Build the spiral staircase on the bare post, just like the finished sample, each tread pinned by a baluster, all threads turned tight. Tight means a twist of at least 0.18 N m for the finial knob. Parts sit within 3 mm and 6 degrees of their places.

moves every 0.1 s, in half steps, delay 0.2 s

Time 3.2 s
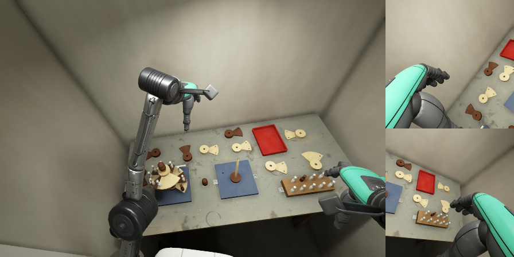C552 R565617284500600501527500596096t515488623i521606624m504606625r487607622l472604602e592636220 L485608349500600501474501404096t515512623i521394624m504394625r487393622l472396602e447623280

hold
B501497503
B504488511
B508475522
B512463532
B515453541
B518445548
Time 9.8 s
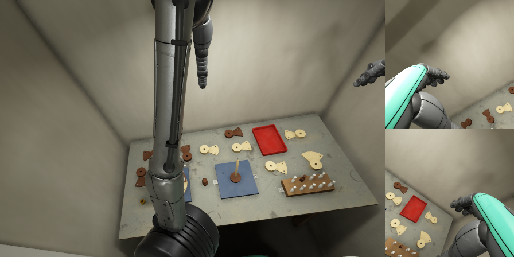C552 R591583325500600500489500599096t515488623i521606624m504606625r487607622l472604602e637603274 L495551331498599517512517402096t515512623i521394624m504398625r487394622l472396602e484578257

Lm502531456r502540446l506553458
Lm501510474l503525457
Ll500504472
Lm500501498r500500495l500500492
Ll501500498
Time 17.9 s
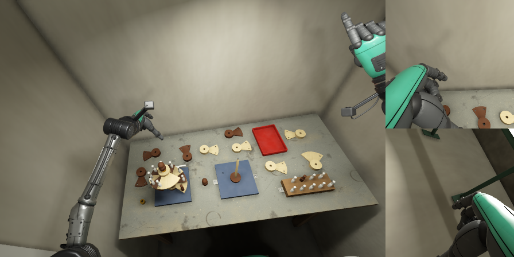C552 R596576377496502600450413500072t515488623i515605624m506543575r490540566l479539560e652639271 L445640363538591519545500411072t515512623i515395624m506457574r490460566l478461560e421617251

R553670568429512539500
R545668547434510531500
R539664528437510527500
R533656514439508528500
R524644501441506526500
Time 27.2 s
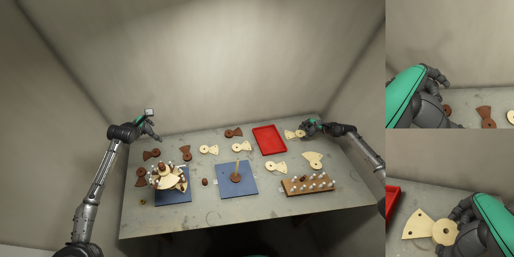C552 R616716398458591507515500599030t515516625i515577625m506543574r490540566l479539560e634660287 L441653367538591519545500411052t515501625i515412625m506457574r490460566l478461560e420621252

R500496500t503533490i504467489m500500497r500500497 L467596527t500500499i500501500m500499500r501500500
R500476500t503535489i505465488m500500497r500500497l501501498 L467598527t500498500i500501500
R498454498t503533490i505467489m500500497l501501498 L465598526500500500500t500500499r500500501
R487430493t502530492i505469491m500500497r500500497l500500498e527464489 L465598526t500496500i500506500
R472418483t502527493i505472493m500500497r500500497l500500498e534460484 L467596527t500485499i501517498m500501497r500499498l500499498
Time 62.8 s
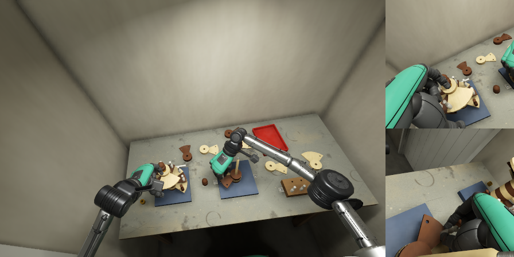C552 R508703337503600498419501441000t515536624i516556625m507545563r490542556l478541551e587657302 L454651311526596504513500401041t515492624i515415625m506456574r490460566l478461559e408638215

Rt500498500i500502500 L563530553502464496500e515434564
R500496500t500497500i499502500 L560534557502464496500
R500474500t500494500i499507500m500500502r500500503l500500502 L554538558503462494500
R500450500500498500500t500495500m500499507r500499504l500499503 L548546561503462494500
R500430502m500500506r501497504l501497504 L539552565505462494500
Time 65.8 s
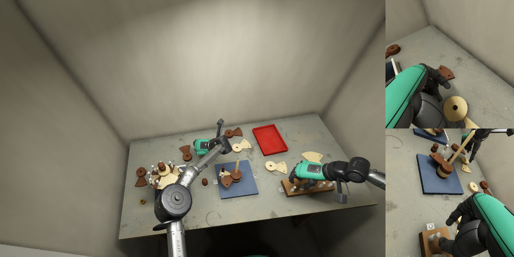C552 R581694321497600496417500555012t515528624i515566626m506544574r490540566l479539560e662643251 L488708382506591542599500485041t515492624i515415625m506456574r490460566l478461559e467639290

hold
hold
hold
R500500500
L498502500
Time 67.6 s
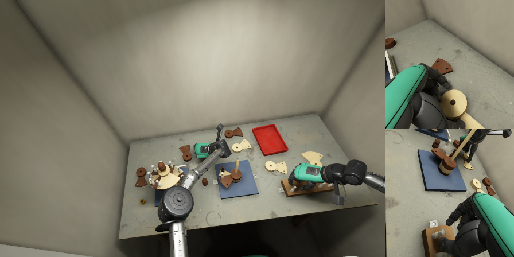C552 R581698321497600495417500555012t515528624i515566626m506544574r490540566l479539560e662644251 L488717382506591542599500485041t515492624i515415625m506456574r490460566l478461559e468646290

Lt500498500i500503500
Lt501492499i501508499m500500499r500500499l501500499
Lt502479496i502521495m500500497r500500497l501500498
Lt503466491i504532490l501500497
Lt503466491i504532490m500500497r500500497
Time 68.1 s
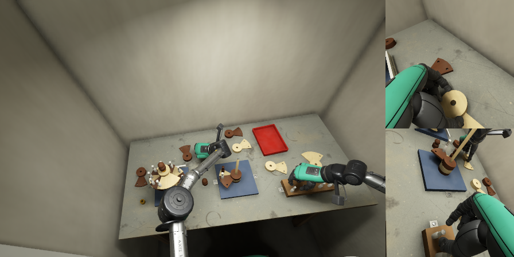C552 R581698321497600495417500555012t515528624i515566626m506544574r490540566l479539560e662644251 L488717382506591542599500485029t515484624i515424625m506456574r490460565l479461559e468645290

L500496500t503464490i505534489m500500497r500500497l500500498
L500476498500502500500t503466490i504534489m500500497r500500497l500500498
L501454494500506500500t502468491i501531490m500500497r500500497l500500498
L504444484500518500500t505470492i497529491m500500497r500500497l501499498
L509446473500530500500t506471493i499528492m500500497l501499498
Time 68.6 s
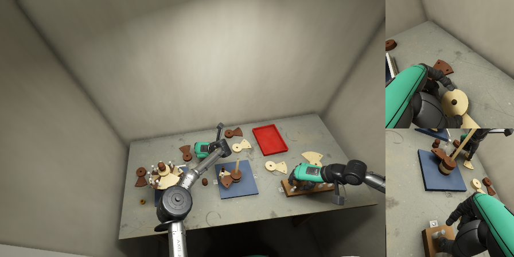C552 R581698321497600495417500555012t515528624i515566626m506544574r490540566l479539560e662644251 L488713382507591542599500484026t513482624i521426625m506456569r490460561l479460555e467644290

L512454467500536500500t505474494i502524494m500500497r500499498l500499498
L512462465500538500500t502477495i502521495m500500497r500499498e438460473
L512466465500540500500t501480496i502519496l500499498e443464472
L512464467500540500500t500481496i502517497m500499498r499499499e447468470
L512464467500538500500t500482497l500499499
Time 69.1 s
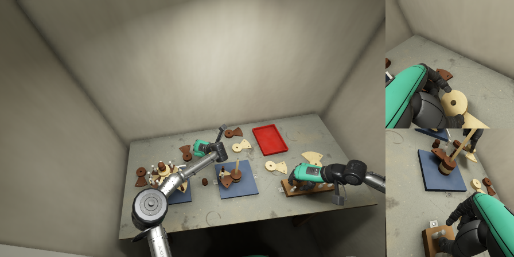C552 R581698321497600495417500555012t515528624i515566626m506544574r490540566l479539560e662644251 L491701374518591538590501457027t516483625i514425625m506456564r490459557l479459552e453634285

L510464465498538500500t500483497i503517497r499499499
L512464465498538498500t500482496i503518496r500498499
L512464467500538498500t500481496
L512466467500540500500t500480496i502520496
L514464467500540500500t501478495i503522495e465482466
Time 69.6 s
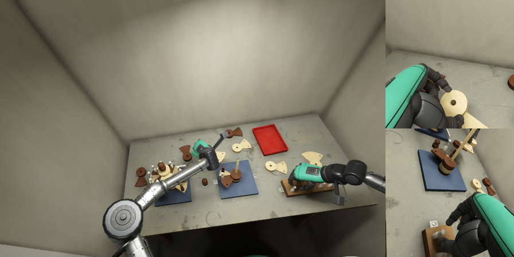C552 R581698321497600495417500555012t515528624i515566626m506544574r490540566l479539560e662644251 L495692365530591529569500428028t516483624i515425625m506455563r490458556l478458551e439627276

Re500498502 L515464469500538500500t501476495i503523495e469482467
L515464469500538500500t501477495e473486469
L515466469498538500500i503522495
L517462472500540498500
L519466472500540500500t501478495i503521495
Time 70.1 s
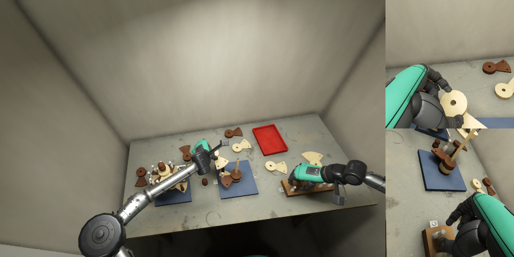C552 R581698321497600495417500555012t515528624i515566626m506544574r490540566l479539560e662644251 L498684356538591518543501410028t515483624i515425625m506455563r490457556l478458551e430624267

L519466472500538500500
L523464474498538500500
L525464476498540500500
L526464479500540500500
L528466481500538500500
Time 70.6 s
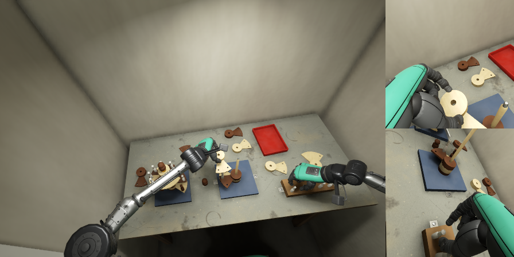C552 R581698321497600495417500555012t515528624i515566626m506544574r490540566l479539560e662643251 L504673348542591502505500400028t515483624i516425625m506455563r490457556l478458551e426623262

L534464484500538500500e511496511
L540466486500540500500e516496518
L543466489500540500500
L543464491500538498500
L541470492500536498500
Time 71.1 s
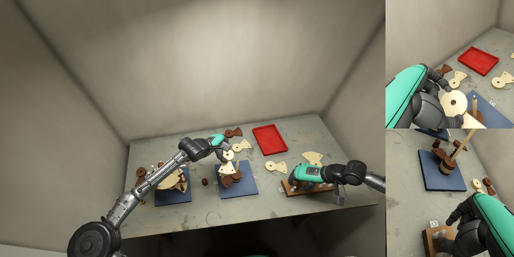C552 R581698321497600495417500555012t515528624i515566626m506544574r490540566l479539560e662644251 L513664343540591487470500405028t515483624i516425625m506455563r490457556l478458551e427622263

L537476494500532500500
L527492495500522500500
L514508498500512500500
L504512498
L500510500
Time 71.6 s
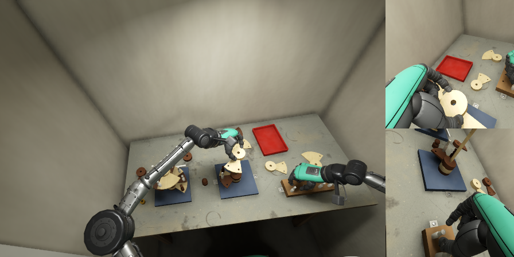C552 R581698321497600495417500555012t515528624i515566626m506544574r490540566l479539560e662644251 L522659341535591477445500416028t515483624i516425625m506455563r490457556l478458551e433624271

hold
hold
hold
R498516500 L500510500500502500500
R498530502 L500520500500504500500
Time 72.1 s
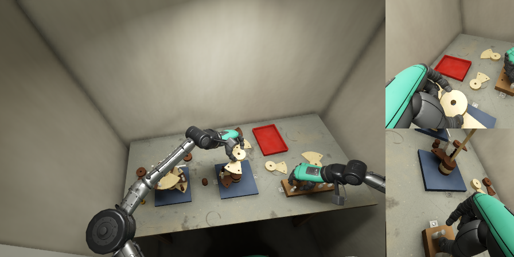C552 R581698321497600495417500555012t515528624i515566626m506544574r490540566l479539560e662644251 L523660341535591477445500417028t515483624i516425625m506455563r490457556l478458551e434625271

R498538502 L502526500498504500500
R498536500 L502526500
R500532498 L500526500e498506500
R500522500 L498526498e496504498
R500512500 L500530498e498506500
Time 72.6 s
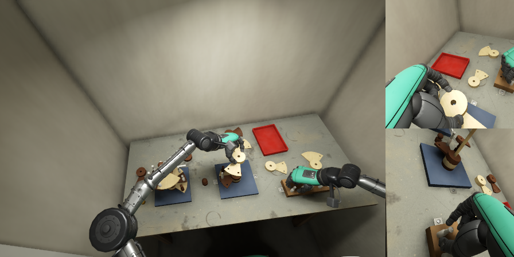C552 R580706321497600495417500555012t515528624i515566626m506544574r490540566l479539560e661645252 L523666341535590475443499418028t515483624i516425625m506455563r490457556l478458551e434628272

R500504500 L500538500
L500556500
R500500500 L500570500
L500578500
L500582498e502528504
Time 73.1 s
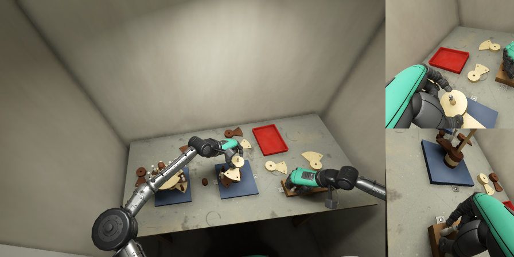C552 R580708321497600495417500555012t515528624i515566626m506544574r490540566l479539560e661646253 L523677341535590475443499418028t515483624i516425625m506455563r490457556l478458551e433631272

L500580498
L502572500
L502556500
L500536498
L500518498
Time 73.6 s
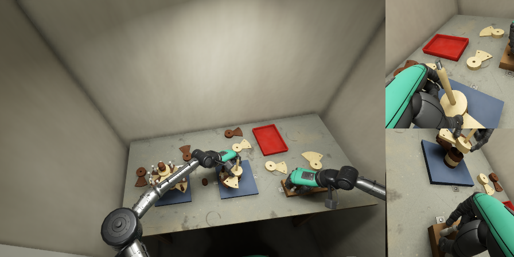C552 R580708321497600495417500555012t515528624i515566626m506544574r490540566l479539560e661646253 L523696341535590475443499418028t515483624i516425625m506455563r490457556l478458551e434639273

L500510500
hold
hold
Rt500503500i500496500 L500502500500498500500t501483497i501517497
Rt500505500i500494500 Lt500494499i500506499
